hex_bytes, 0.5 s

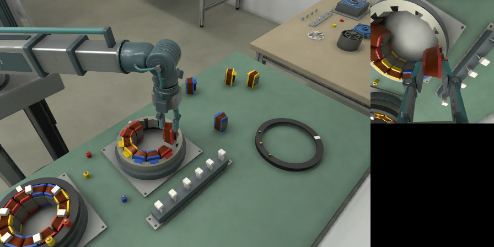R -57 608 572, -1 100 0, 96 1 -29, 29. Base. Camera 767, -1 73 69, 100 1 0

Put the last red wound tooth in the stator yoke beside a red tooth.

7FF80F9487E2818800FDF800800800
